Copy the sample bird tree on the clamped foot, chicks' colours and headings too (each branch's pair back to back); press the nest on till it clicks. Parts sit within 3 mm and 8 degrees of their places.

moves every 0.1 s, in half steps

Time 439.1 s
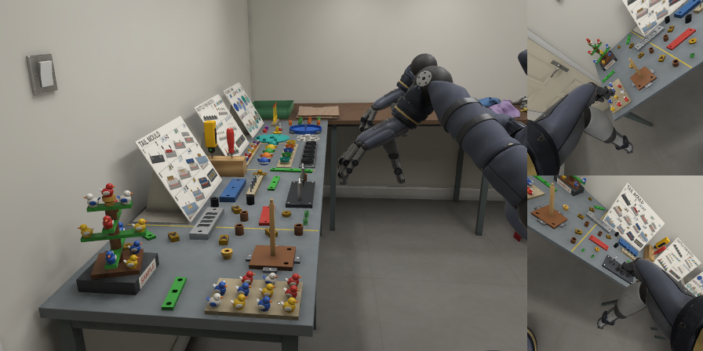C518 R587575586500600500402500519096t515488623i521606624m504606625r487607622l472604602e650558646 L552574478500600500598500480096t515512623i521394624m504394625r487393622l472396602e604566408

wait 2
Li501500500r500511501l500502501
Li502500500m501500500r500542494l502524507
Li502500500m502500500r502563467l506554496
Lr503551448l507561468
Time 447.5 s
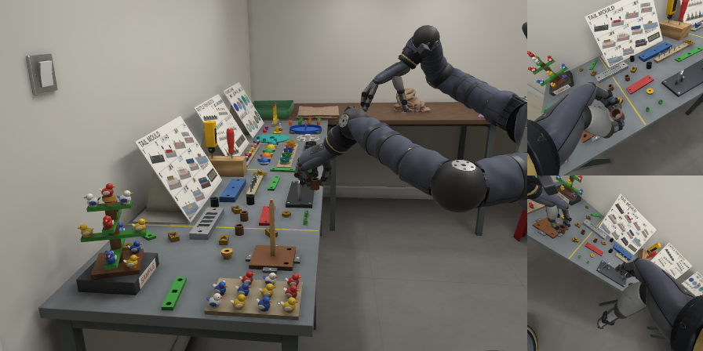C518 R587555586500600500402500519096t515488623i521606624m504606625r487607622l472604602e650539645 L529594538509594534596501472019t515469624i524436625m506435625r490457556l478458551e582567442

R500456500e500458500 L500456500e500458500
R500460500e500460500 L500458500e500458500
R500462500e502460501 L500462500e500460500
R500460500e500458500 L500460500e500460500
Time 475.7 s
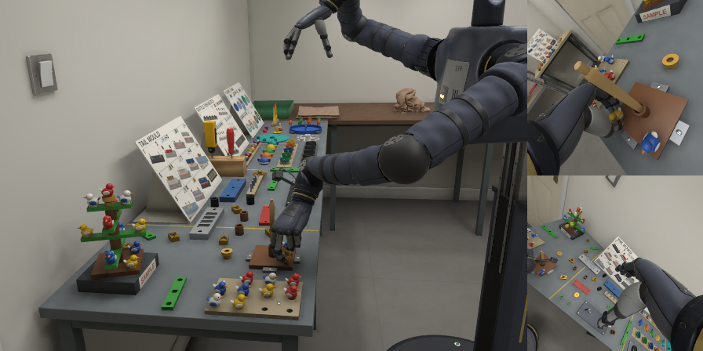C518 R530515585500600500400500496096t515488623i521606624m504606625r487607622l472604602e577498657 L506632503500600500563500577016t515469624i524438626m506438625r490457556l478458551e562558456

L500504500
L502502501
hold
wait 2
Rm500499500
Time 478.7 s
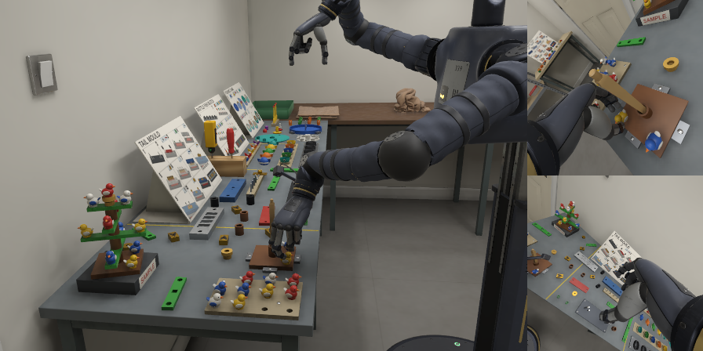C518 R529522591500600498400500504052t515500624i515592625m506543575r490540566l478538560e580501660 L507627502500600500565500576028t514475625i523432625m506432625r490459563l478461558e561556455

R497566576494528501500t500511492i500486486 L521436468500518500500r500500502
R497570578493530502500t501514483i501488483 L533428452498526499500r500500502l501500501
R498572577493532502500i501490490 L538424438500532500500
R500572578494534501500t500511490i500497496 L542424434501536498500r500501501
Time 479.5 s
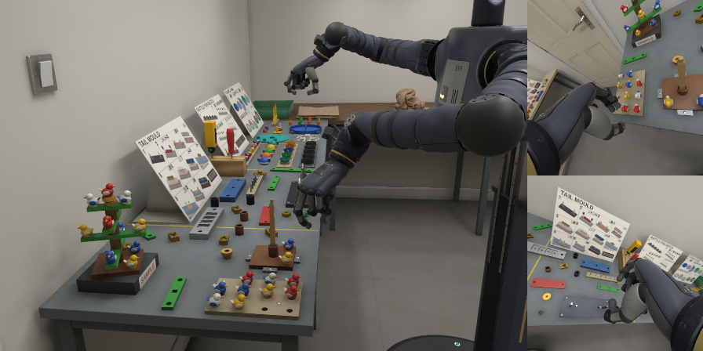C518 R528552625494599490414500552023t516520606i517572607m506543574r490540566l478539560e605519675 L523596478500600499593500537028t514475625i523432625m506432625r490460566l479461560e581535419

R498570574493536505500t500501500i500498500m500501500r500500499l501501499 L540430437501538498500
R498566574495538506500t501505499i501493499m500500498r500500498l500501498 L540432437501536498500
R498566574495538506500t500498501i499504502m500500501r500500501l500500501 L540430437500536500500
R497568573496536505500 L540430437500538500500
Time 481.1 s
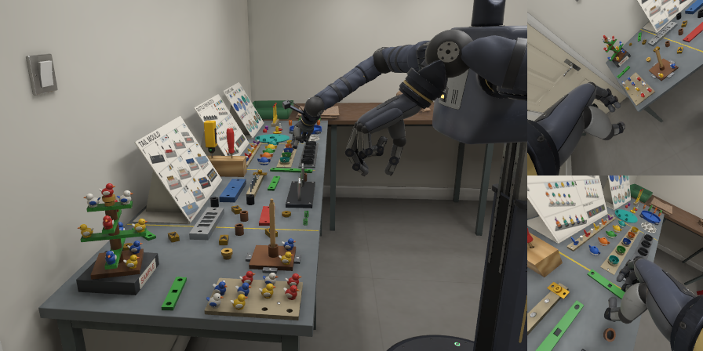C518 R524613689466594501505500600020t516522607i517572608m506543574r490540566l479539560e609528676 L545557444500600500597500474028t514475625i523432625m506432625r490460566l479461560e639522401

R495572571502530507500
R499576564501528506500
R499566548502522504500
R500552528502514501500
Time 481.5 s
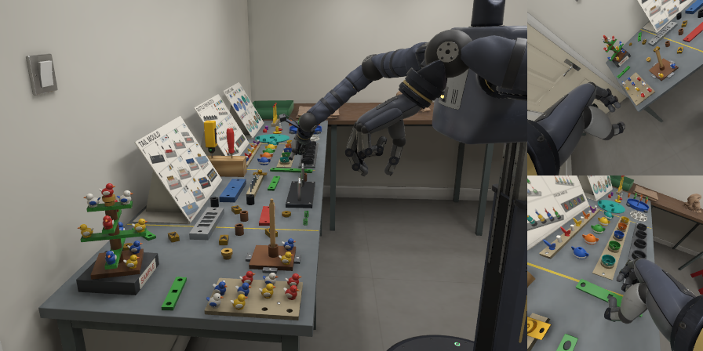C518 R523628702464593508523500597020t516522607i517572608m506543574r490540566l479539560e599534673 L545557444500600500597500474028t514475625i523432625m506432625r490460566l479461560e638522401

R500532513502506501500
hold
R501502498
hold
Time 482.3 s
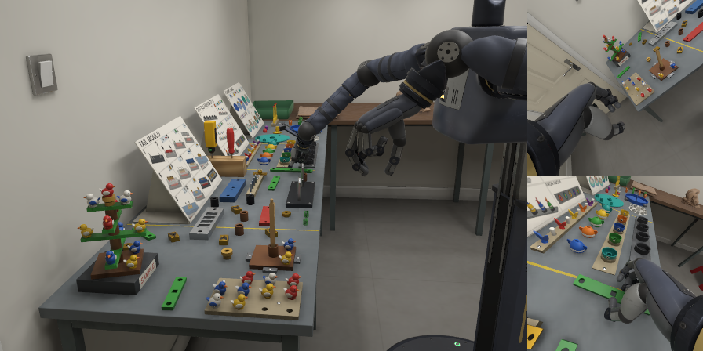C518 R523636702464593510525500597020t516522607i517572608m506543574r490540566l479539560e594539670 L545557444500600500597500474028t514475625i523432625m506432625r490460566l479461560e638522401

R501540498e477518486
R500530500
R500518500
R501508498498500499500
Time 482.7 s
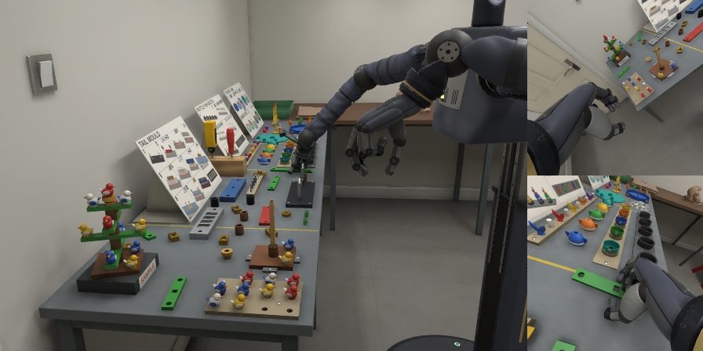C518 R523641702463592510525500597020t517522606i517572608m506543574r490540566l479539560e591542668 L545557444500600500597500474028t514475625i523432625m506432625r490460566l479461560e638522401

hold
R500506500t499499500
Rt500504500i501496500
Rt500505500
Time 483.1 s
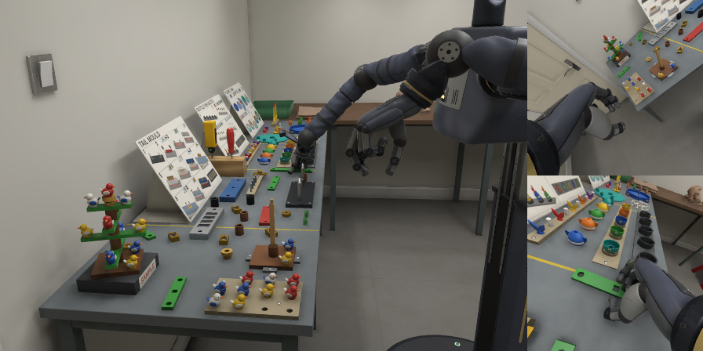C518 R523642702464593509525500597018t517523606i517570607m506543574r490540566l479539560e591542667 L545557443500600500597500474028t514475625i523432625m506432625r490460566l479461560e638522401

Rt500504500i500496500
Rt500503500i500496500
Ri500496501
Ri500496501
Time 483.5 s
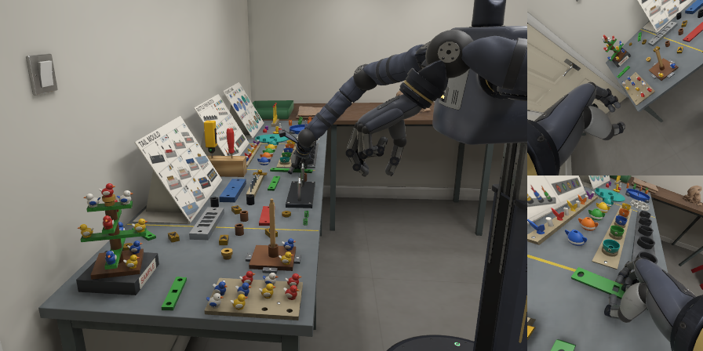C518 R523642702464593509525500597013t518527606i517566608m506543574r490540566l479539560e591542667 L545557443500600500597500474028t514475625i523432625m506432625r490460566l479461560e639522401

Ri500501501
Rt499502499i500497499m500500499l500500499
Rt500507498i501494497m500500497r500500497l500500497
Rt500509497i502490496l501500497
Rm500500497r500500497
Rt501510497i502489496m500500497r500500497l501501498
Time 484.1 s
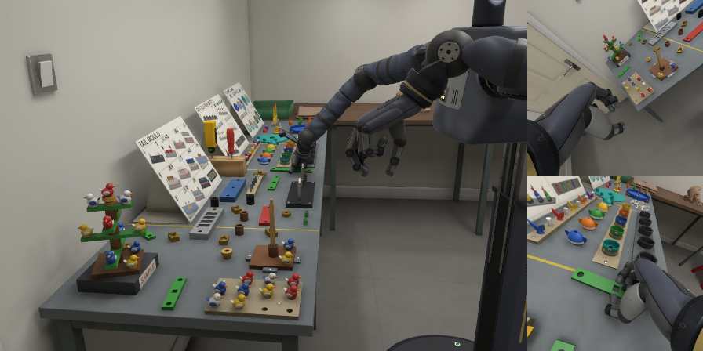C518 R523642702464593509525500597011t518528606i518565607m506543571r490540563l479539557e591542667 L545557443500600500597500474028t514475625i523432625m506432625r490460566l479461560e638522401

Rt500510497m500500497l501500498
Rm500500497r500500497l500500498
Rm500500497r500500497l500500498
R500502500
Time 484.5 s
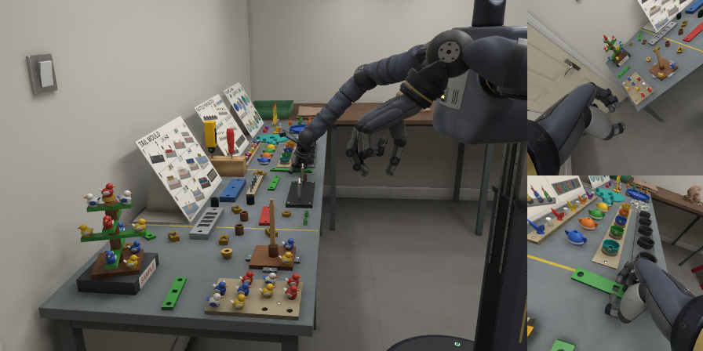C518 R523642702464593509525500597011t518528606i518565607m506543567r490540560l479540554e591542667 L545557443500600500597500474028t514475625i523432625m506432625r490460566l479461560e638522401

R499488502500498500500m500500497r500501497l500501498
R500470500500496500500
R500440497500492500500t500508497i501491496m500501497l500501498
R501418490500486500500t500505498i500494497r500501499
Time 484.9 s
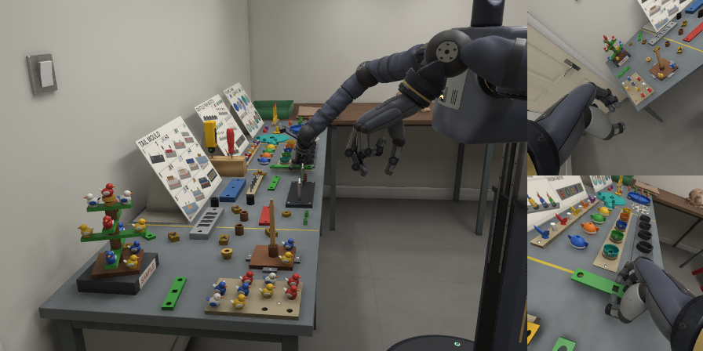C518 R523635701464593508522500598011t518528606i518565608m506544564r490541557l478541552e595538670 L545558444501600500597499474028t514475625i523432625m506432625r490460566l479461560e638522401

R497406472500482500500t500504498l500501499
R493410450500478500500t500505498i501494497m500501499r499501499
R489426426500476500500t500506497i501493496r499501499
R486446408500476500500t501507497i502491496
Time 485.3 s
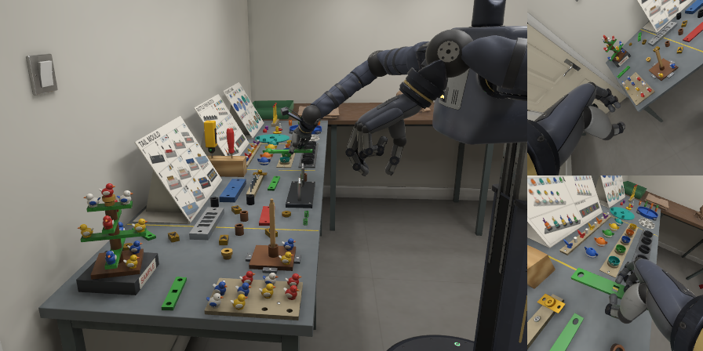C518 R522617691463593503507500600012t518528606i517565608m506545562r490542556l478542551e605530675 L545557444500600500597500474028t514475625i523432625m506432625r490460566l479461560e638522401

R483466395499474502500t501508497r500501500
R484480391499474502500t501509496i502489495e488492498
R486484389500474500500t500510496
R484484391500472500500t500507497i501492496
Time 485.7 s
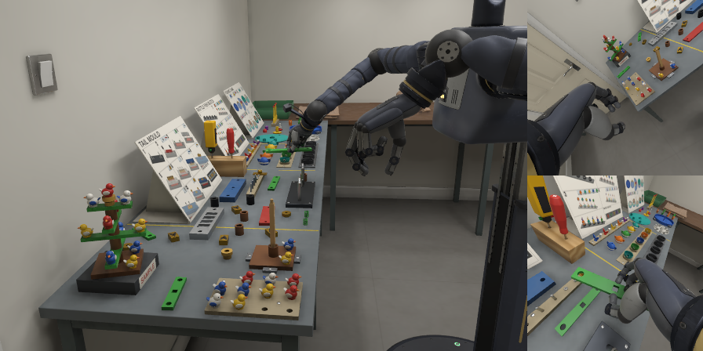C518 R519611668462593496488500599012t518528606i518565608m506545562r490543556l478542551e604529675 L545557444500600500597500474028t514475625i523432625m506432625r490460566l479461560e638522401

R484488391498472499500t500504498i501495498
R484486391500472500500
R486488389500472500500
R484488391499472502500
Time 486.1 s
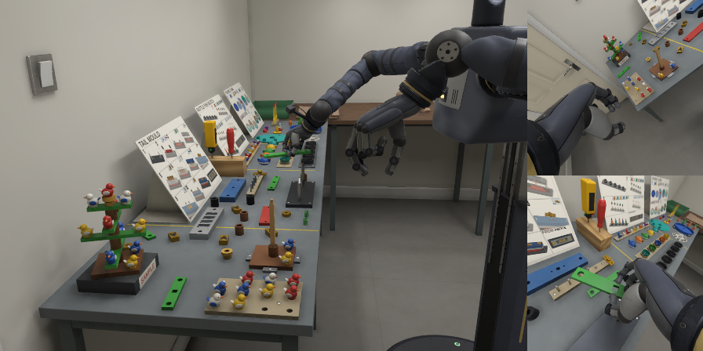C518 R516608644464593488468500595012t518528606i518565608m506545562r490543556l478542551e597531672 L545557444501600500597500474028t514475625i523432625m506432625r490460566l479461560e638522401

R484486391499470502500e454502480
R484486391500470500500
R484484391500470500500
R484486391498472499500
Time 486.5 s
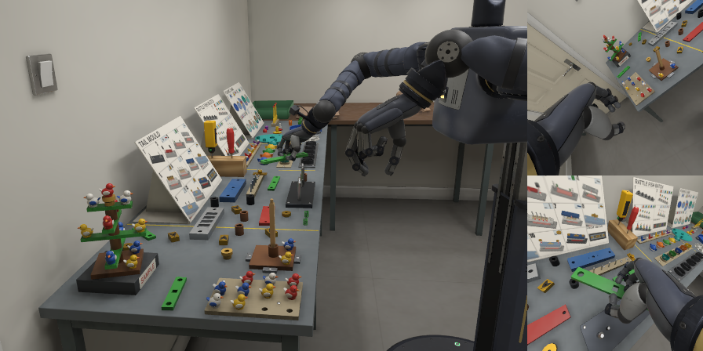C518 R512605620467593481448500585012t518528606i518565608m506545562r490543556l478542551e587532667 L545557444501600500597500474028t514475625i523432625m506432625r490460566l479461560e638522401

R484486391498470499500e444504464
R484486391499470502500e442500460
R484486391499470502500e444500458
R484486391500472500500e443504453
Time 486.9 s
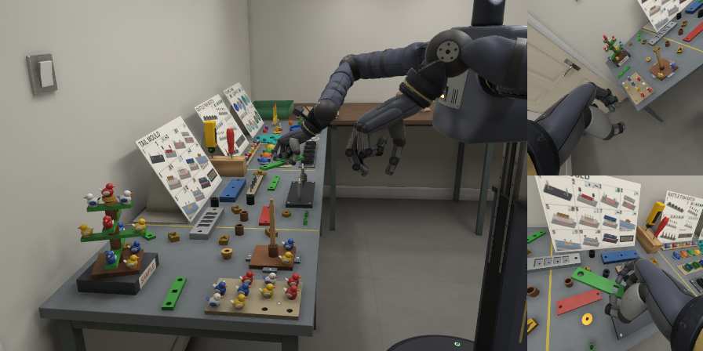C518 R509602596472592473430500572012t518528606i518565608m506545562r490543556l478542551e575533659 L545558444501600500597499474028t514475625i523432625m506432625r490460566l479461560e639522401

R483486389500472500500e443504447
R483484389500472500500e445502444
R484484391500472500500e448500441
R484486391497472500500e452498439
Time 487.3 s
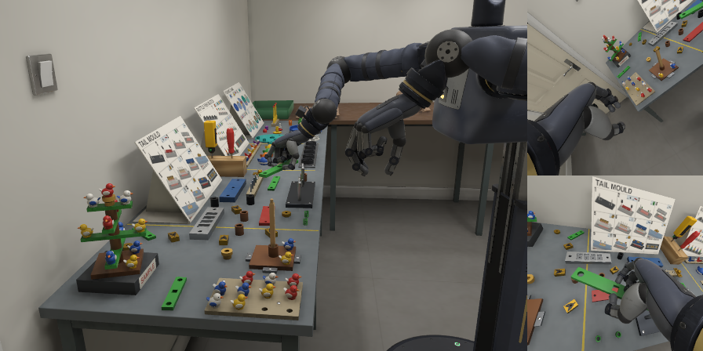C518 R506599572479593469417500556012t518528606i518565608m506545562r490543556l478542551e562533646 L545557444500600500597500474028t514475625i523432625m506432625r490460566l479461560e638522401

R484486391497472500500e454500433
R484484391500474500500i501494497e455496429
R486484389500474500500i501495498e459498427
R484486388499476502500i501494497e463498425
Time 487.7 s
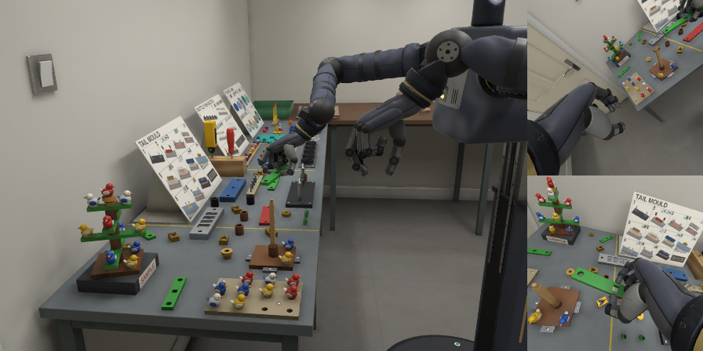C518 R503596548486593465408500538012t518528606i518565608m506545562r490543556l478542551e553533631 L545557444501600500597499474028t514475625i523432625m506432625r490460566l479461560e639522401

R483488389499476502500t500505498i501493497e467500421
R484488391500478500500t500506497i501492496e471498419
R486492395500478500500t500508497i501491496e477502418
R485500402499480502500t500509496i501490495e483504423
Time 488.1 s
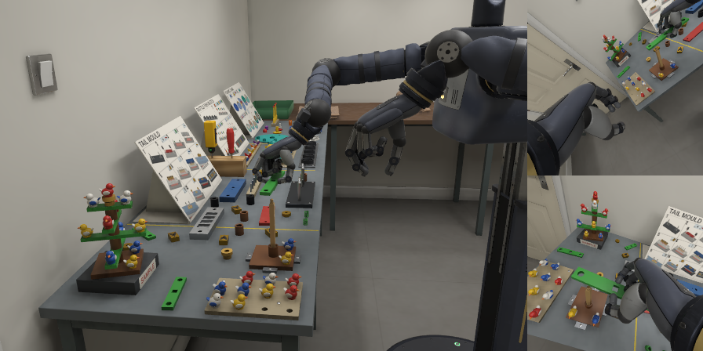C518 R500594524492593463402500522012t518528606i517565608m506545562r490543556l478542551e547532614 L545558443500600500597500474028t514475625i523432625m506432625r490460566l479461560e639522401

R490512431499488502500t500510496i502489495
R495522462499494502500
R499518486
Rt500506497i501492496
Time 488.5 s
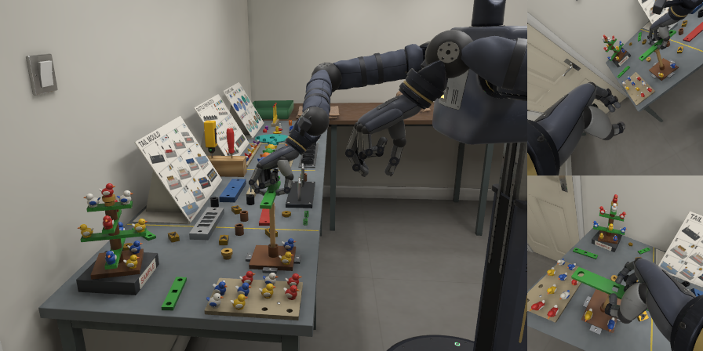C518 R498597513494592462401500516012t518528606i517565608m506545562r490543556l478542551e546535605 L545558443501600500597500474028t514475625i523432625m506432625r490460566l479461560e639522401

Rt500504499i501495498
hold
hold
R501502498501498498500t500504498
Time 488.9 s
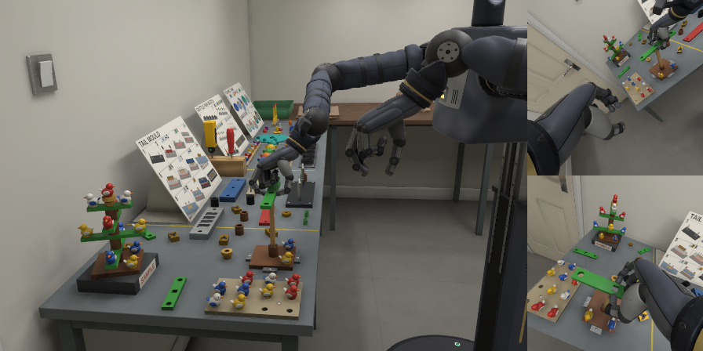C518 R498597514494592462401500516012t518528607i518565608m506545562r490543556l478542551e546535605 L545558443500600500597500474028t514475625i523432625m506432625r490460566l479461560e639522401

R500506497504498498500
R500514497504498498500
R500524500501500498500
R502528501
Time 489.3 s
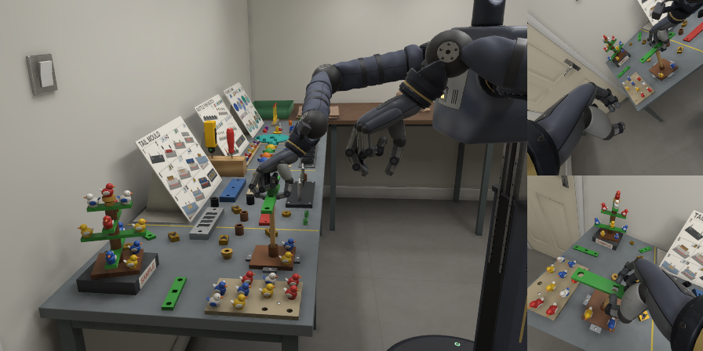C518 R498600513495593464401501515012t518528606i518565608m506545562r490543556l478542551e546536603 L545558443500600500597500474028t514475625i523432625m506432625r490460566l479461560e639522401

R502526501
R500530500e502514494
R500540500e502516488
R500558500
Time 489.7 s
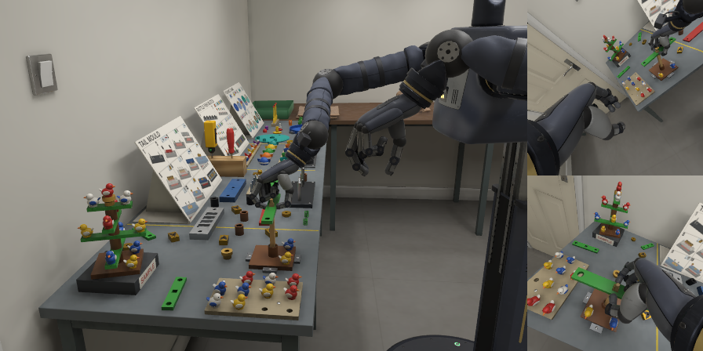C518 R499606513495593464401501515012t518528606i518565608m506545562r490543556l478542551e546540602 L545557444500600500597500474028t514475625i523432625m506432625r490460566l479461560e639522401

R500570500
R502578501
R502576501i501494497e511538483
R502564501e510532482
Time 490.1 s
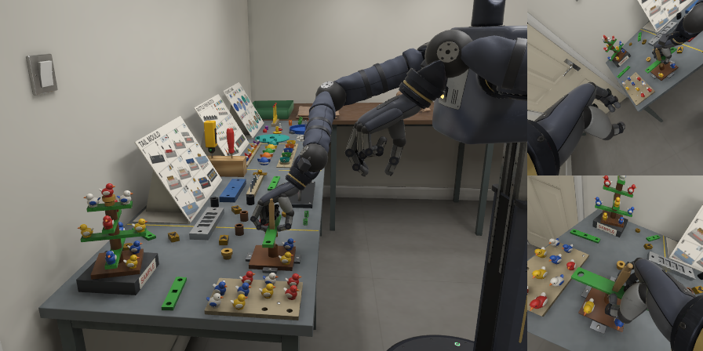C518 R499623513496593463401501515012t518528606i518565608m506545562r490543556l478542551e549549599 L545557444500600500597500474028t514475625i523432625m506432625r490460566l479461560e639522401

R500548500t500505498i501493497
R500532500t500507497i501492496
R500520500t500504498i501495498
R500510500
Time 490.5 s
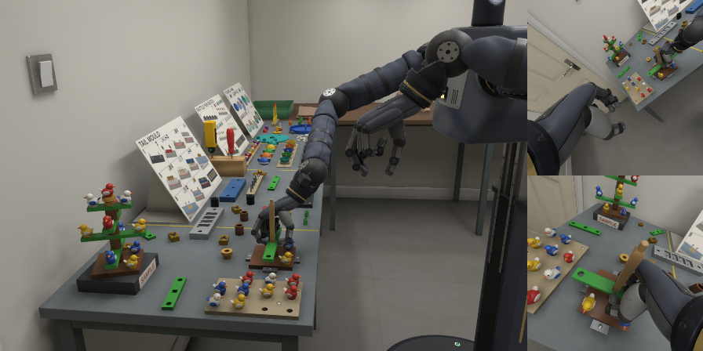C518 R499631513496593463401501515012t518528606i517565608m506545562r490543556l478542551e550554597 L545557444500600500597500474028t514475625i523432625m506432625r490460566l479461560e639522401

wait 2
Rt500502499i500497499
Rt499500500i500499500
Rt500498500i500501500
Rt500497501i500503500
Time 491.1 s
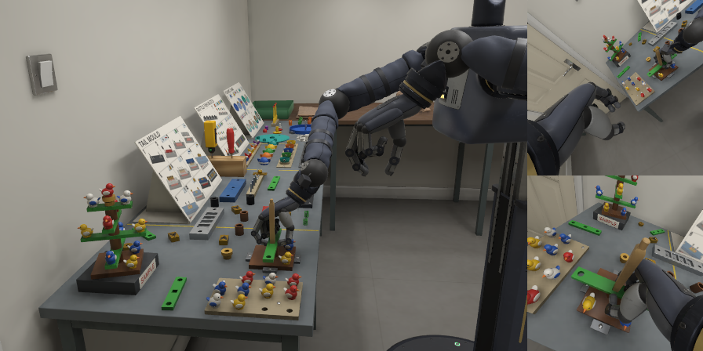C518 R499632513495593463401501515013t518528606i517566608m506545562r490543556l478542551e550554597 L545557444500600500597500474028t514475625i523432625m506432625r490460566l479461560e639522401

Rt500495501i500504500
Rt499495500i499506500m500499503r500499502l500499501
Ri499504500m500499506r500498504l501497503
Rr500499503l500499504
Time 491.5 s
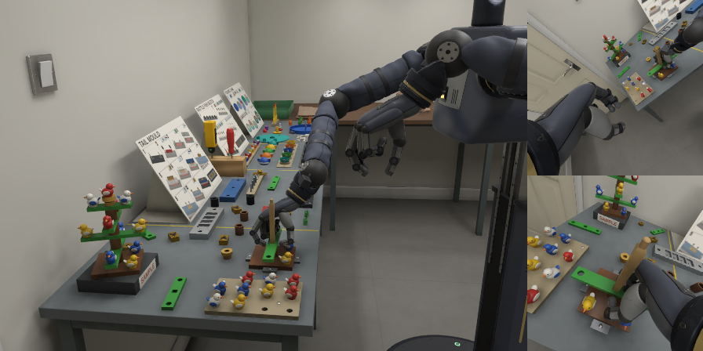C518 R499632513495593464401501515021t517522607i517572608m506544565r490542558l478540552e550554596 L545558443501600500597500474028t514475625i523432625m506432625r490460566l479461560e639522401

Rm500500506r500499506l500499503
Rm500500506l500500502
R499490502m500499505r500499505l500500503
R499476502r500500502
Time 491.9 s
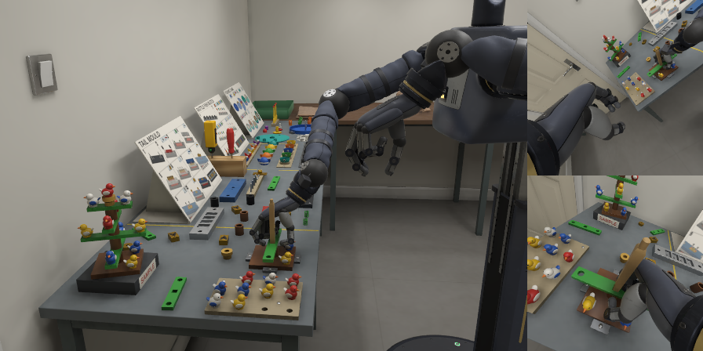C518 R499632513495593464401501515021t517522606i517572608m506544572r490541563l478539555e550554597 L545557443500600500597500474028t514475625i523432625m506432625r490460566l479461560e639522401

R502464507r500500502l500500503
R506458518m500500501l501500502
R511458540500502500500e491468545
R515460567500506500500l501500501e496466567
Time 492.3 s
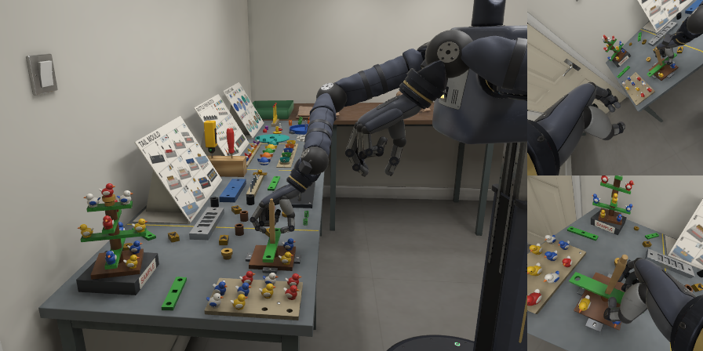C518 R500623517495593464401501516021t517522606i517572608m506543574r490540566l479540559e549549603 L545558443500600500597500474028t514475625i523432625m506432625r490460566l479461560e639522401

R517464579500506500500e504470579
R519470581500504500500e512476583
R518478569501504498500e513482568
R512486551e511486549
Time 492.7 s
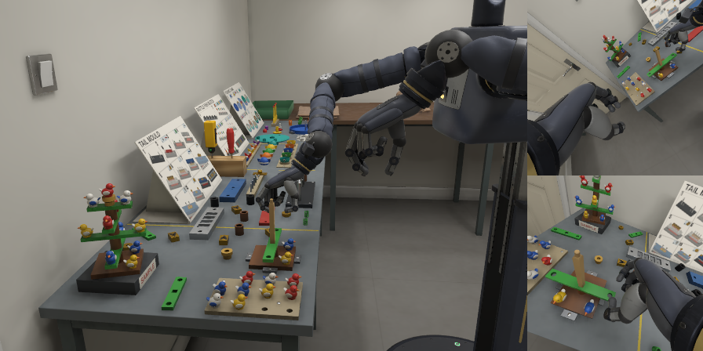C518 R503616534493593464402500520021t517522606i517572608m506543574r490540566l479540559e551544619 L545558444501600500597499474028t514475625i523432625m506432625r490460566l479461560e639522401

R505490528e507488529
R504498511
hold
R500500500
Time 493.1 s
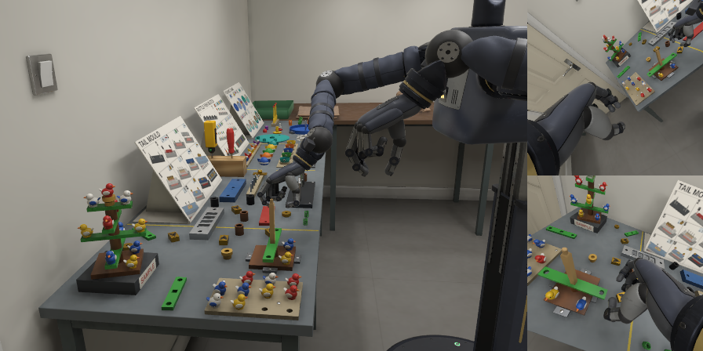C518 R504615538493593464402501520021t517522606i517572608m506543574r490540566l479540559e551542623 L545558443501600500597500474028t514475625i523432625m506432625r490460566l479461560e639522401

hold
Rt500500501i500501502
Rt500495508i500508510m499501511
Rt501484516i501520516m498514534
Rt501473515i505528513m499537546
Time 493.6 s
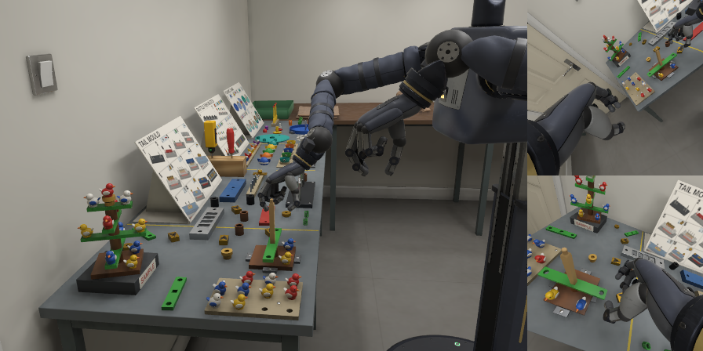C518 R504615538494593464402501520042t518511619i517588622m505549599r490540566l479540559e551542623 L545557444500600500597500474028t514475625i523432625m506432625r490460566l479461560e639522401

Rt498472508i507523506m501557537
Rt499483502m502544517
Rt498494499i503504499m501526502
Rt499498499m500512499
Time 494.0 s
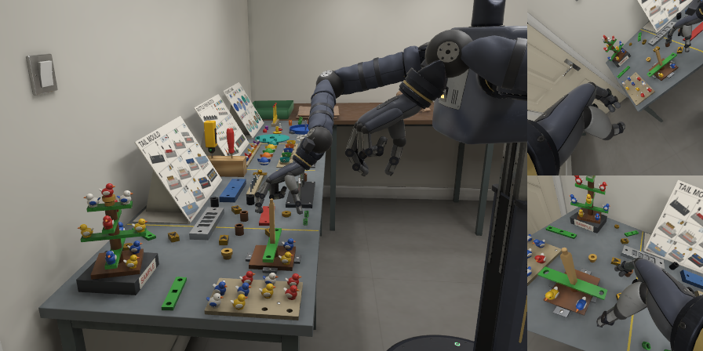C518 R504615538494593464402501520096t516490623i523605624m506601625r490540566l479540559e551542623 L545557444500600500597500474028t514475625i523432625m506432625r490460566l479461560e638522401

Rm500507500
R502500510t499511501i500489501m500490500
R507498529500502500500t499517501i500483501
R512498554499506502500t499516501i500485501m500488500
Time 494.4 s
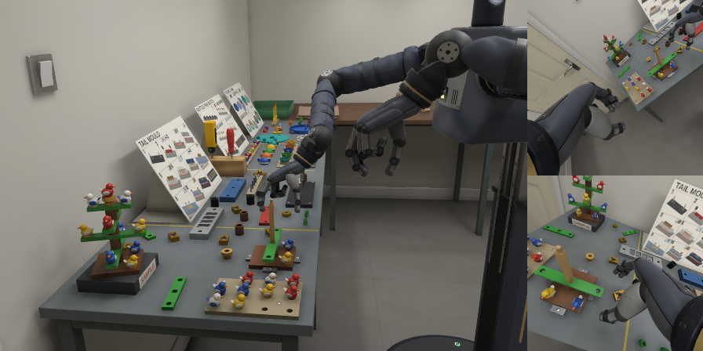C518 R505615542493593464402501521076t515502624i523592625m506594625r490540566l479540559e552542626 L545558443501600500597500474028t514475625i523432625m506432625r490460566l479461560e639522401

R517496579499508502500t500513500i500487500m500488500e529488566
R523494595500508500500t500514500i500487500m500488500e537482578
R523492603500508500500t500514500i500488500m500488500e546480582
R525496604498510499500i500494500m500488500e554486582
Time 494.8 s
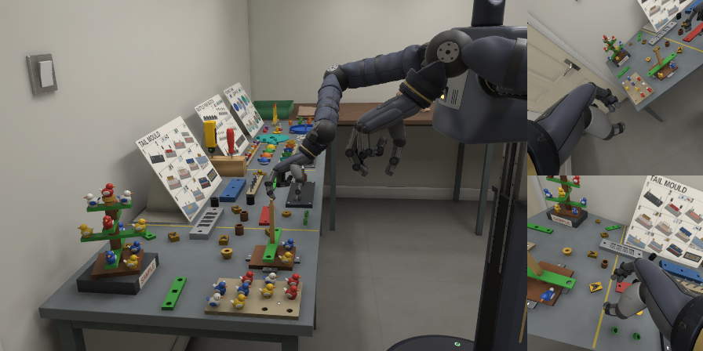C518 R509614562490593465404500527046t515518624i523577625m506580625r490540566l479540559e560540641 L545557444501600500597500474028t514475625i523432625m506432625r490460566l479461560e639522401

R523494603498510499500t500502500i500495500m500495500e560484578
R525496604500510500500t500502500m500495500e563482574
R524494606500510500500m500499500
R525494604500510500500t500501500m500498500
